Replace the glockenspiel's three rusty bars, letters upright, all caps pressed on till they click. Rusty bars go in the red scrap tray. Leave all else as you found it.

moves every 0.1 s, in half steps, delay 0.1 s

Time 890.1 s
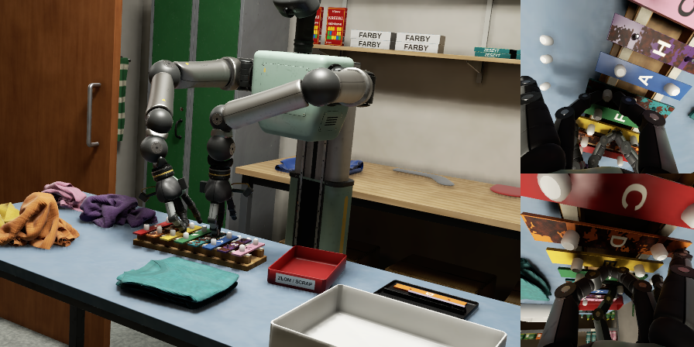C511 R455626698541590490521501598000t500494641i523594636m500503644r477578645e425526775 L477624699501600503478503402012t500516645i523400631m500487647r477398629e540520678

L501504502t500489495i500499499m500518491r500502502
Lt500478488i500502502m500533479r500504504
Lt500470482i500505504m500543469r500506505
Li500507505m500542470r500506505
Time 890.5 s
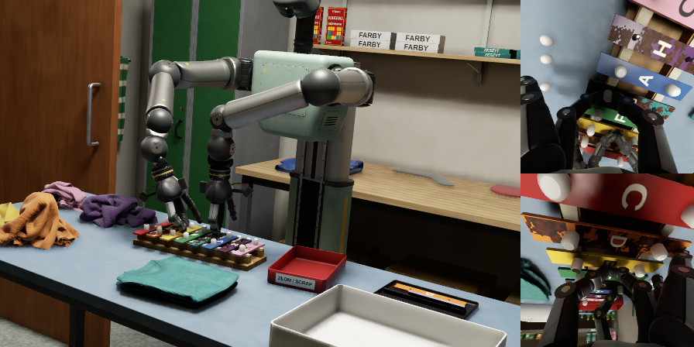C511 R455626698541590490521501598000t500494641i523594636m500504644r477578645e425526775 L477624699501600503478503402007t500514644i523402633m500489646r477401632e539520678

Lt500472484i500507505r500506505
Li500507505r500506505
Li500507504r500507505
L501490502i500507504
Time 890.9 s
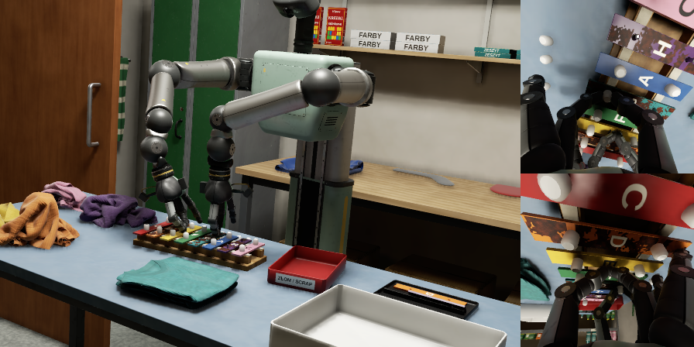C511 R455626698541590490521501598000t500494641i523594636m500504644r477578645e425526775 L477625699501600503479504402007t500513644i523411639m500489646r477408638e539520678

L501478502
L501478502i500506503r500504502
Li500506503r500504503
Lt500473485r500505503
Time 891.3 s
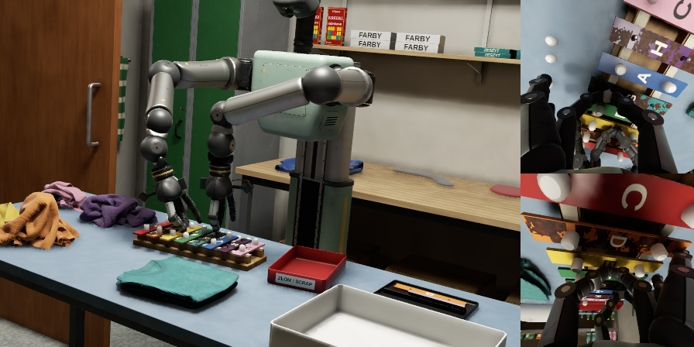C511 R455626698541590490521501598000t500494641i523594636m500503644r477578645e424526775 L477621699501600504478504402007t500513644i523417643m500489646r477413641e540518678

Li500504502
Li500503501r500499499
Lr500500499
L500490500t500478489i500502501m500536478r500501500
L500472500t500483493i500502501m500528485r500504502
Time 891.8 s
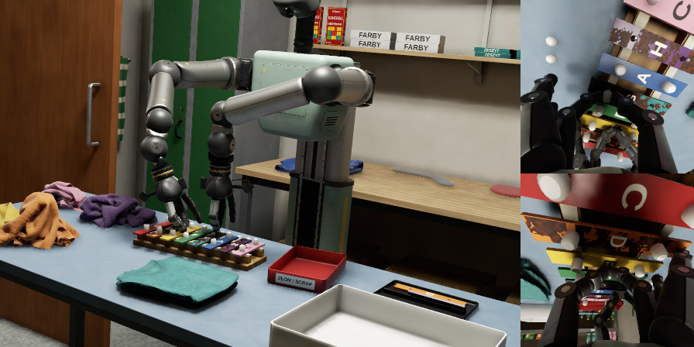C511 R455626698541590490521501598000t500494641i523594636m500504644r477578645e425526775 L477621699501600504478504402007t500513644i523422645m500489646r477416642e540518678

L504464520500504500500t500489496m500520491r500506503e503472501
L513472552500512500500t500492497m500516493
L524484583500518500500t500494498m500512495
L530494602500522500500t500495498i500499500m500510496
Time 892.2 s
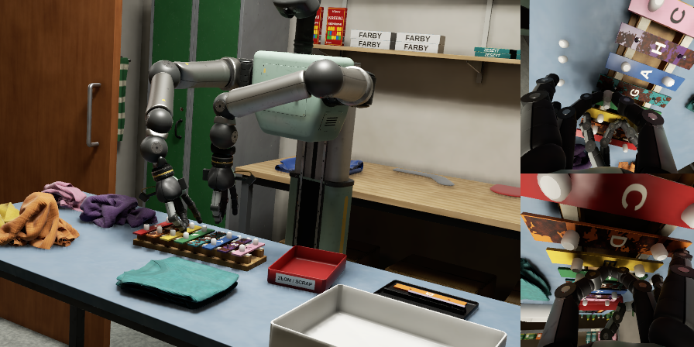C511 R455626698541590490521501598000t500494641i523594636m500503644r477578645e424526775 L478616704501600504475504403008t500515645i523424646m500488646r477421645e541514678

L531514604500522500500t500495498i500498499m500508497
L526542590502522499500t500496499i500495498m500506498r500497498
L519564563502518499500t500496499i500493496m500505498r500494497
Re504522499 L510576528502512499500t500497499i500492496r500492496e474546511
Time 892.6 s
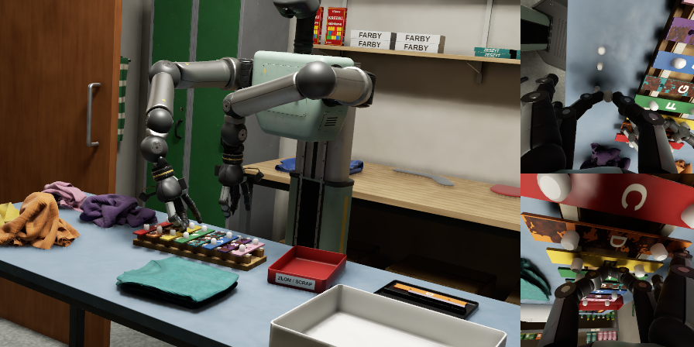C511 R455626698541590490521501598000t500494641i523594636m500503644r477578645e425526775 L485619725501600503459504409010t500516645i523422645m500488647r477422645e535517680

Re505514496 L502568506i500492496m500504499r500492496
L499546498500502500500i500493496r500493496
L502530499i500494496r500494496
L500522500t500497499i500495497r500495497
